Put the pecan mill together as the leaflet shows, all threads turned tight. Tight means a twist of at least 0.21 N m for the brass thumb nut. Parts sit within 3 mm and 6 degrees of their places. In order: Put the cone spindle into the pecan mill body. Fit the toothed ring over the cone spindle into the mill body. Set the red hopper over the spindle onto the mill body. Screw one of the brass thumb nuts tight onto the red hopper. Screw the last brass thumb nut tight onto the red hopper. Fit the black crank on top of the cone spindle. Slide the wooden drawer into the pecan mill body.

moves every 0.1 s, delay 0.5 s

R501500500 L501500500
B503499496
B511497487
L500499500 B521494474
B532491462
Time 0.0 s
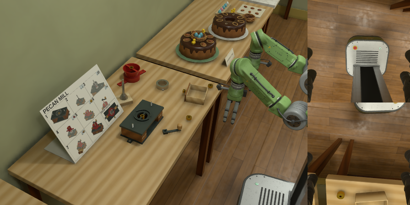C540 R631770624500600500463500407126t518426647i518574647m482574647r482426647e699735600 L597770561500600500536500593126t518574647i518426647m482426647r482574647e652735515

B541488451
L496502504 B549485441
B554483434
B557482431
B557481429
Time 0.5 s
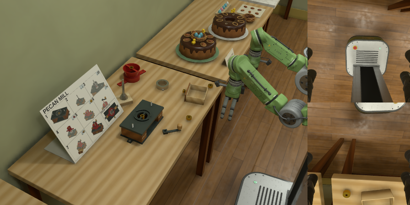C540 R631769631500600501457500410126t518426647i518574647m482574647r482426647e696735605 L593769571500600501543499590126t518574647i518426647m482426647r482574647e644735522

R502499500 B556481430
B554482433
B550484440
B543487448
B534490458
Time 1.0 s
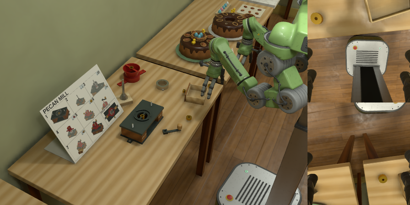C540 R629770665500600500437500422126t518426647i518574647m482574647r482426647e688735622 L578770615500600500563500578126t518574647i518426647m482426647r482574647e617735555

B524493470
B513496483
hold
hold
hold
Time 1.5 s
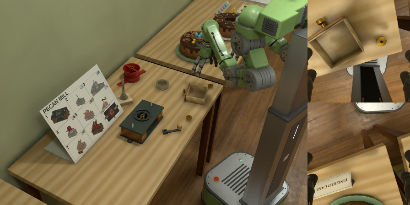C540 R636770694500600500422500437126t518426647i518574647m482574647r482426647e684735639 L575770656500600500578500563126t518574647i518426647m482426647r482574647e601735587

hold
hold
hold
hold
hold
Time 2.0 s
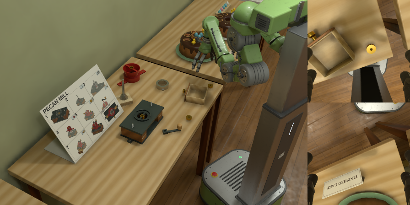C540 R638770696500600500421500439126t518426647i518574647m482574647r482426647e684735641 L577770660500600500579500561126t518574647i518426647m482426647r482574647e599735592

hold
L487499497t500498500i500502500m500502500r500498500
L471498497500499500500t500492500i500508500m500508500r500492500
L455498497500496500500t500488500i500512500m500512500r500488500
L446497496500493500500t500489500i500511500m500511500r500489500
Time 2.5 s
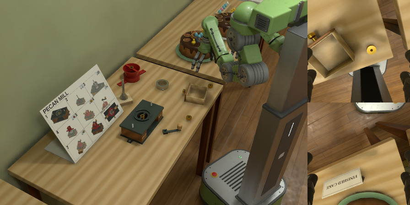C540 R638770697500600500421500439126t518426647i518574647m482574647r482426647e684735641 L576770661500600500579500561126t518574647i518426647m482426647r482574647e599735592

L439497493500491501500t500492500i500511500m500511500r500489500
L436496490500489501500t500494500i500511500m500511500r500489500
L436496488500488501500t500495500i500511500m500511500r500489500
L437496486500488501500t500495500i500511500m500511500r500489500e468500515
L437496483500488502500t500493500i500511500m500511500r500489500e467496512
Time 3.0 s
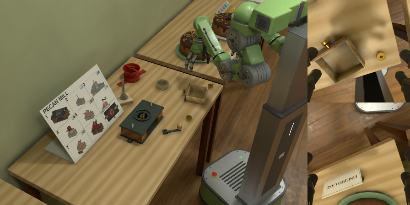C540 R638770696500600500421500439126t518426647i518574647m482574647r482426647e684735641 L560769659501600500576499565109t518562647i518438647m482438647r482562647e595733597

L437496481500488502500t500492500i500511500m500511500r500489500e465492509
L438496479501488501500t500491500i500511500m500511500r500488500e465488506
L439497476501488501500t500491500i500512500m500512500r500488500e464486503
L440496474500488502500t500491500i500505500m500505500r500495500
L441496472500488502500t500492500i500505500m500505500r500495500
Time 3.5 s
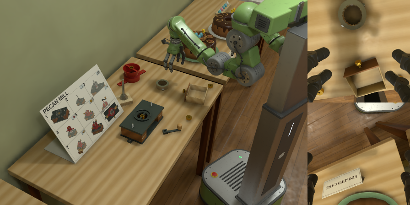C540 R638770696500600500421500439126t518426647i518574647m482574647r482426647e684735641 L526768654501600500561500579083t518553647i518454647m482454647r482546647e580731605

L443496470500488502500t500489500i500503500m500503500
L444496468500488501500t500495499i500510498m500510498r500490498
Re500501501 L449496469500491501500t500499500i500502500m500502500r500498500e463482494
L456496471500493502500t500498500i500502500m500502500r500498500
L466497477500496502500t500497500i500497500m500497500r500503500
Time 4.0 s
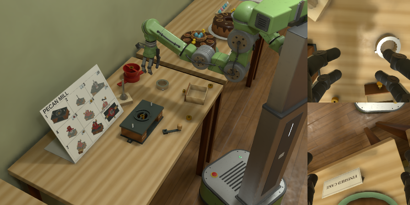C540 R638770696500600500421500439126t518426647i518574647m482574647r482426647e684735641 L494767642501600500543500590057t518539647i518466647m482466647r482534647e560724608

L476497484i500498500m500498500r500502500
L488497492r500502500
hold
hold
hold
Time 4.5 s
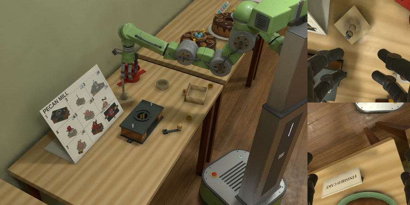C540 R637770696500600500421500439126t518426647i518574647m482574647r482426647e684735641 L468765627501600500529500596045t518532647i518471647m482471647r482529646e541715605

L501499500
hold
L502504501
L504514505
L505524506
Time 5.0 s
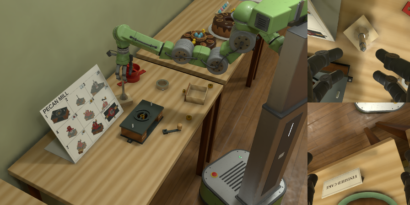C540 R638770696500600500421500439126t518426647i518574647m482574647r482426647e684735641 L465765625500600500529500596046t518531647i518469646m482469646r482531646e539714604

L504531503
L502534500
L501535499
L501530500
L501522500
L502513500
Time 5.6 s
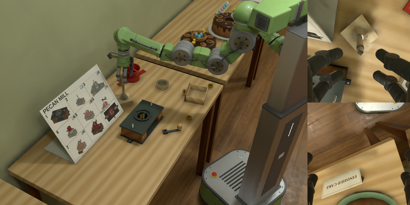C540 R638770696500600500421500439126t518426647i518574647m482574647r482426647e684735641 L466772626500600500529500596046t518531647i518469646m482469646r482531646e539720605

hold
L502500500
hold
hold
hold
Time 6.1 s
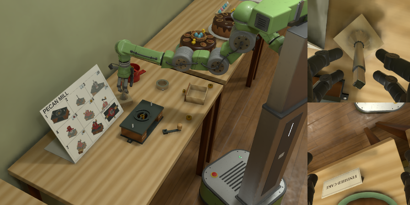C540 R638770696500600500421500439126t518426647i518574647m482574647r482426647e684735641 L466788626500600500529500596046t518531647i518469646m482469646r482531646e540726604

hold
L502498500
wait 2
L502498499
hold
Lt500491500i500508500
Lt500489501i500506502
Lt500488501i500506502
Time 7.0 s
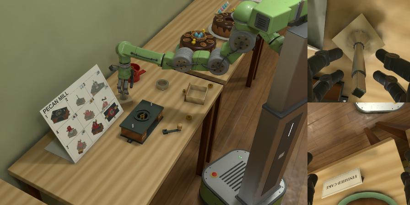C540 R638770696500600500421500439126t518426647i518574647m482574647r482426647e684735641 L466789626500600500529500596046t518531647i518469646m482469646r482531646e540726604

Lt500488500i500507501
Lt500490499i500509499
Lt500494499i500510499
L501499500t500496499i500509498
Lt500496499i500506499
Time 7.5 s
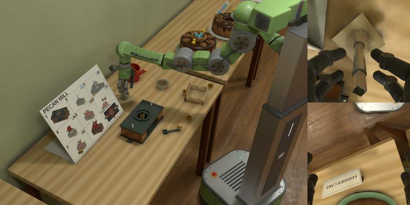C540 R638770696500600500421500439126t518426647i518574647m482574647r482426647e684735641 L466788626500600500529500596030t518521647i518475648m482469646r482531646e540726604

Lt500494499i500505499
Li500508498
Lt500493498i500510498
hold
Lt500494496i500511496
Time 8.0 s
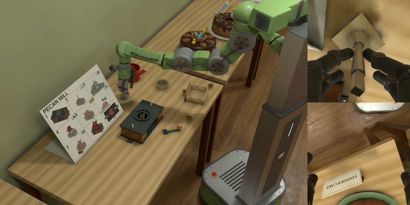C540 R638770696500600500421500439126t518426647i518574647m482574647r482426647e684735641 L466788626500600500529500596010t518512647i518485647m482469646r482531646e540726604

L502497500i500513495
L502488500t500493495
L502476498500499500500
L506468490500498501500
L514468479500496501500
L523469465500492500500
L528469454500488500500
L532470447500486499500
L534473444500485499500
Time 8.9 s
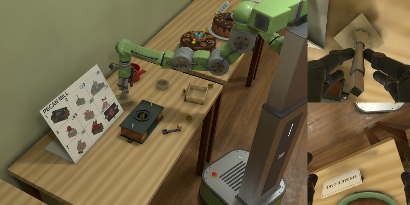C540 R637770696500600500421500439126t518426647i518574647m482574647r482426647e684735641 L466783626500600500528500596009t518512646i518487648m482469646r482531646e541724603

L535479442500485499500
L534486443499486499500
L530496450499488499500
L525504459499491499500
L517512474e512512492
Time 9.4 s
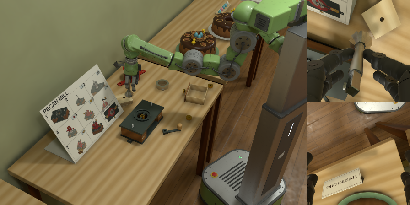C540 R638770696500600500421500439126t518426647i518574647m482574647r482426647e684735641 L479768604499600501510499599009t518512646i518487648m482469646r482531646e555724592

L509514487
L504510496
L501502499
hold
hold
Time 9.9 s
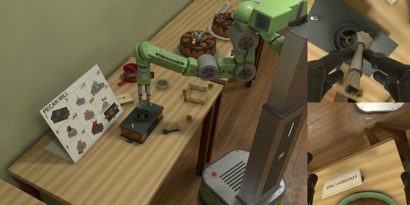C540 R638770696500600500421500439126t518426647i518574647m482574647r482426647e684735641 L493765579499600500489499599009t518512646i518487648m482469646r482531646e567726584

hold
hold
L502499499499499500500
L501501499496499500500
L501503500495499500500
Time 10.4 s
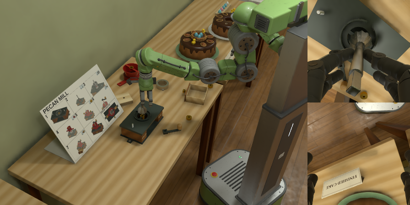C540 R637770696500600500421500439126t518426647i518574647m482574647r482426647e684735641 L494769577500600500489500599009t518512646i518487648m482469646r482531646e568728584

L501503501
L502503500499500500500
L502504499
L502504499
L502504500
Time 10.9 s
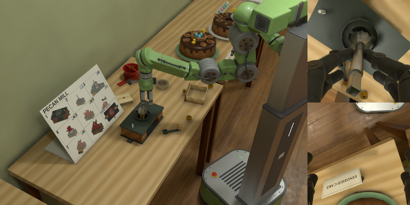C540 R638770696500600500421500439126t518426647i518574647m482574647r482426647e684735641 L494770577500600496488504599009t518512646i518487648m482469646r482531646e568729584

L501504500
L501504500
L501504500
L502504500
hold
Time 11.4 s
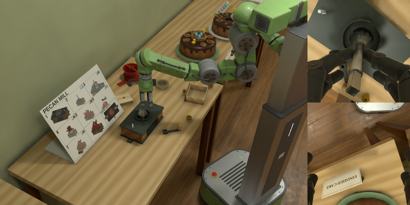C540 R638770696500600500421500439126t518426647i518574647m482574647r482426647e684735641 L494773577501600495488505599009t518512646i518487648m482469646r482531646e568730584

hold
hold
L502499500t500500501i500501499
Lt500500501i500501500
Lt500501500i500499500m500499500r500501500
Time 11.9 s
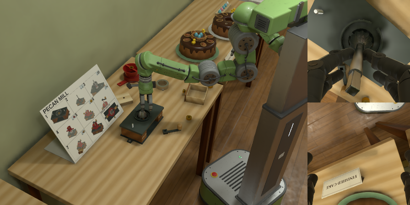C540 R638770696500600500421500439126t518426647i518574647m482574647r482426647e684735641 L494776577501600495488505599009t518512646i518487648m482469646r482531646e568732584

Lt500501499i500499500m500498500r500502500
Lt500502499i500498500m500497500r500503500
Lt500502499i500497499m500496500r500504500
Lt500512500i500489499m500492500r500508500
Lt500515501i500484499m500492500r500508500
Lm500495500r500505500
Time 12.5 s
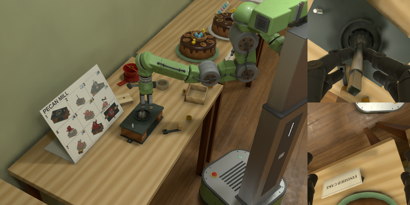C540 R638770696500600500421500439126t518426647i518574647m482574647r482426647e684735641 L494776577500600495488505599012t518514646i518485648m482469646r482531646e568732585

Lm500499500r500501500
R501497500e500496500 L501496500i500497500m500502500r500498500e499497500
R501490500e500489500 L501490500t500501500m500504500r500496500e499491500
R501482500e500482500 L501482500m500505500r500495500e499483500
R502476500e500477500 L501475499t500501500m500505500r500495500e499477500
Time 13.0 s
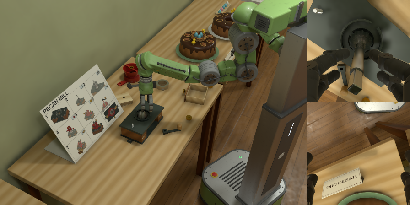C540 R638770696500600500421500439126t518426647i518574647m482574647r482426647e684735641 L494776577501600495488505599037t518527646i518474647m482461646r482539646e568732584

R502471500e501476499 L501470499m500505500r500495500e499473500
R502473500e500476499 L502472500m500504500r500496500e499474500
R501475499e500477500 L502475500e500476500
R501476499e500478500 L501476500e500476500
R501476500e500478500 L501476500e500476500
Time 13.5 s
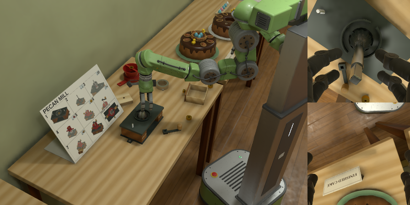C540 R637765696500600500421500439126t518426647i518574647m482574647r482426647e684728641 L494771577501600495488505599046t518530647i518469647m482464647r482536646e568726584

R501479500e499478501 L501479500e500478500
R501486500e500483500 L502485500e500484500
hold
hold
R501499500
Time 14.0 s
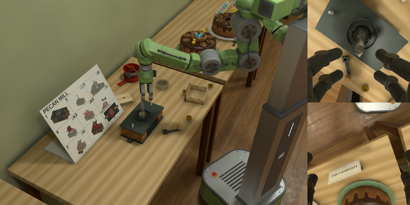C540 R638751696500600501421500439126t518426647i518574647m482574647r482426647e684716641 L494757577500600495488505599046t518531647i518469647m482468647r482532647e568713584

hold
hold
B500500499
L501499499 B500502490
B500506475
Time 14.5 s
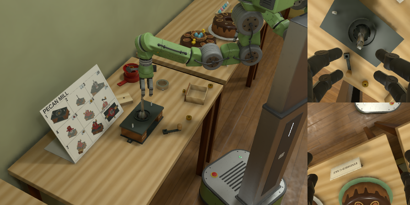C540 R638746696500600500421500439126t518426647i518574647m482574647r482426647e684711641 L494752577501600495488505599046t518531647i518469647m482468647r482532647e568709585

B499510458
B499513445
B499515436
B500516430
B500516428
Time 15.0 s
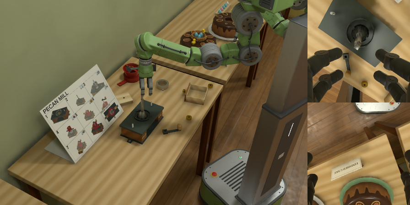C540 R640746696500600500419500442126t518426647i518574647m482574647r482426647e684711640 L493752581500600495491505599046t518531647i518469647m482468647r482532647e567709586

B500516432
B499514439
B499511451
B500507466
B500504483
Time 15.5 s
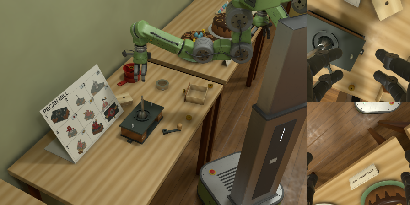C540 R656746692500600500408500462126t518426647i518574647m482574647r482426647e686711627 L486752614499600495514505599046t518531647i518469647m482468647r482532647e560709602

hold
hold
hold
hold
hold
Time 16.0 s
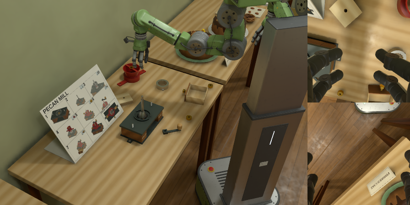C540 R666746687500600500403500477126t518426647i518574647m482574647r482426647e686711618 L486752637498600495530505595046t518531647i518469647m482469647r482532647e557709613

L507508506500502499500t500504500i500496500m500496500r500504500
L513518513500504498500t500510500i500491500m500491500r500509500
L520528520499510496500t500515500i500486500m500486500r500514500
L524534525498516493500t500517500i500483500m500483500r500517500
L527539529498520491500t500516500i500483500m500483500r500517500
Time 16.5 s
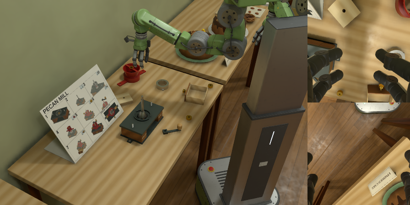C540 R666746687500600500403500477126t518426647i518574647m482574647r482426647e686711618 L486752637498600495530505595046t518531647i518469647m482469647r482532647e557709613

L528541531497521490500
L529542532496522490500
L528541531496522491500
L526538528496520493500
L523533525497516495500
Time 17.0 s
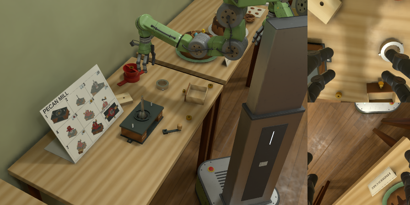C540 R666746687500600500403500477126t518426647i518574647m482574647r482426647e686711618 L497767648507599492550504587084t518551647i518451647m482450647r482550647e560714617

L519525519498510497500
L514518513500504498500
L508509506
L503502501501500500500
hold
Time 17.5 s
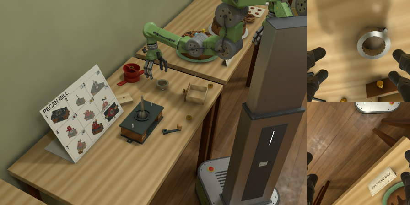C540 R666746687500600500403500477126t518426647i518574647m482574647r482426647e686711618 L511790664517596478579501561095t518556647i518445647m482444647r482556647e559718627

hold
L501514499
L501529500
L501532499
L500524500
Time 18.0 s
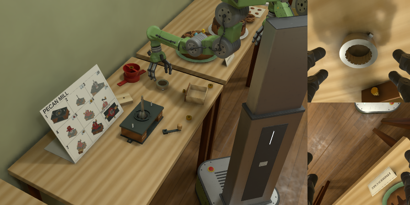C540 R666746687500600500403500477126t518426647i518574647m482574647r482426647e686711618 L514793666517596477580500560095t518556647i518445647m482444647r482556647e559720629

L500513499
L501504499
hold
hold
Lm500509500r500491500
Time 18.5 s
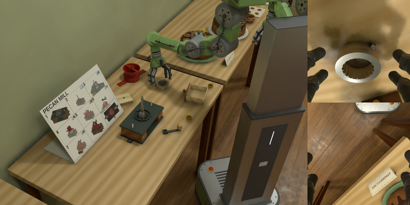C540 R666746687500600500403500477126t518426647i518574647m482574647r482426647e686711618 L514805667518596477580500560095t518556647i518445647m482444647r482556647e558724630

Lm500514501r500486501
Lm500514501r500486501
Lm500514500r500486500
Lm500514499r500486499
Lr500486499
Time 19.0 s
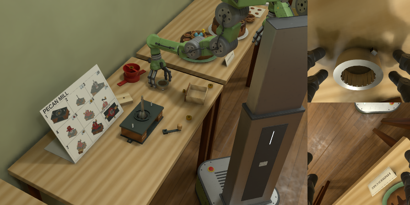C540 R666746687500600500403500477126t518426647i518574647m482574647r482426647e686711618 L514806666517596478580500560095t518556647i518445647m482446647r482554647e558724630

Lm500513499
hold
Lr500487499
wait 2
L499491493
L496483486500499500500
L492475476500497500500
L490469467499494500500
L488463457499489500500
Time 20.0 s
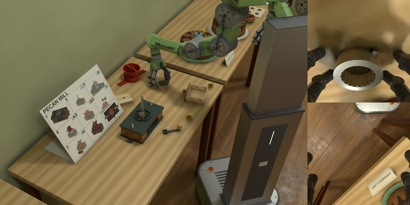C540 R666746687500600500403500477126t518426647i518574647m482574647r482426647e686711618 L514806667517596478580500560096t518556647i518445647m482457647r482543648e558724630

L486460452499484500500
L485459450500482500500
L484458449499481499500
L484458448499481499500
L484458448499480499500
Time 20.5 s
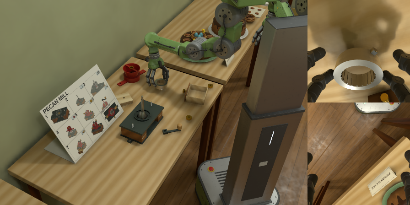C540 R666746687500600500403500477126t518426647i518574647m482574647r482426647e686711618 L510796655518596479576500565096t518556647i518445647m482457648r482543648e560722621

L485459448499480499500
L485459448499481499500
L484460446499481499500
L484463445499480499500
L483467443499480500500
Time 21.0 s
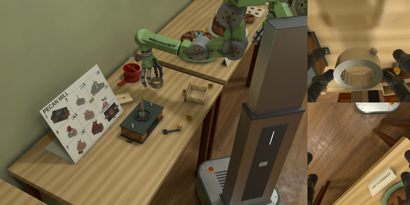C540 R666746687500600500403500477126t518426647i518574647m482574647r482426647e686711618 L502775629524596487551499586096t518556647i518445647m482457648r482543648e559712611

L483473442499481500500
L484484444499484500500
L486497449499488500500
L490513462499492500500
L494526476499496500500
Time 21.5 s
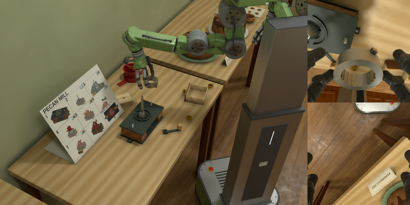C540 R666746687500600500403500477126t518426647i518574647m482574647r482426647e686711618 L493756602528596497517498599096t518556647i518445647m482457648r482543648e552699601

L498540490e495522495
L500548498e498525499
L501550502e500528500
L501546502500500501500
L501535501
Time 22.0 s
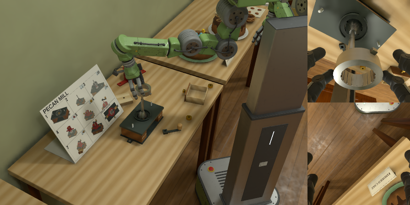C540 R666746687500600500403500477126t518426647i518574647m482574647r482426647e686711618 L485755577529596503494499600096t518556647i518444647m482457648r482543648e542699591

L501525501
L501512501
hold
hold
hold
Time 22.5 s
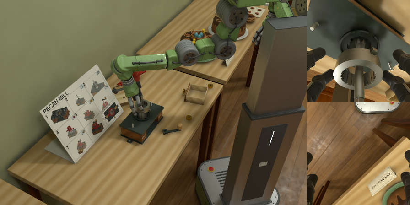C540 R666746687500600500403500477126t518426647i518574647m482574647r482426647e686712618 L485779576529596503493499600096t518556647i518444647m482457648r482543648e541711591

hold
hold
hold
L501498501
L501500501
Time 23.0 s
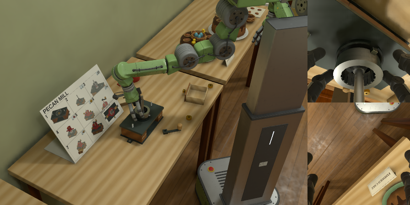C540 R666746687500600500403500477126t518426647i518574647m482574647r482426647e686712618 L485784576528596503493499600096t518556647i518444647m482457648r482543648e542713591

L501502501
L501503501
L501503500
L501503500
L501504500
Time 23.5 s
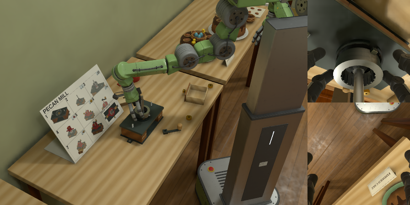C540 R666746687500600500403500477126t518426647i518574647m482574647r482426647e686712618 L484784576528596503493499600096t518556647i518444647m482457648r482543648e542713591

L501503500
hold
hold
hold
hold
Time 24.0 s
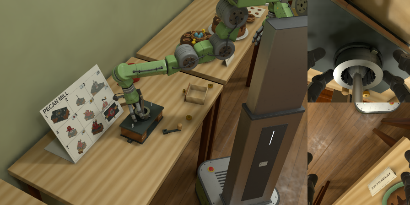C540 R666746687500600500403500477126t518426647i518574647m482574647r482426647e686712618 L484787577528596503493499600096t518556647i518444647m482457648r482543648e541715591

hold
L502499500
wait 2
Lm500494500r500505500
Lm500486499r500514499
Lm500486499r500514499
L501500500m500487498r500514498
Lm500494499r500506499
Lm500499500r500502500
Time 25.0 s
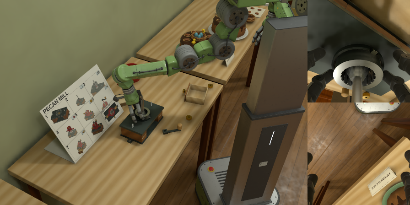C540 R666746687500600500403500477126t518426647i518574647m482574647r482426647e686712618 L485788577528596503493499600096t518556647i518444647m482456648r482543648e541715591

Lr500499500
hold
Lr500499500
hold
hold
L497485499t500507500i500493500m500495500r500505500
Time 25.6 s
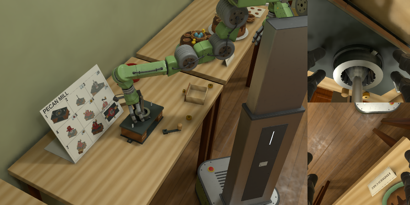C540 R666746687500600500403500477126t518426647i518574647m482574647r482426647e686712618 L485788577528596503493499600095t518556647i518444647m482442647r482558646e541715591

L492469500t500512500i500487500m500490500r500511500
L487454503500500501500t500509500i500487499m500489500r500512500
L486448508500500502500t500508500i500492499r500508500
L486452517500500503500
L489464527500500503500
L493481540499500503500
L496495550499500503500
L497505559500500504500e506506523
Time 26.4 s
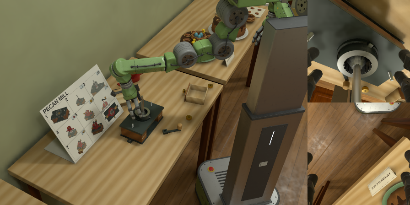C540 R666746687500600500403500477126t518426647i518574647m482574647r482426647e686712618 L480774577527596503493499600118t518567647i518432647m482432647r482569646e539706591

L497510565500500505500
L497512567500500506500
L498514567500500506500
L497514566500499506500
L497515566501499506500
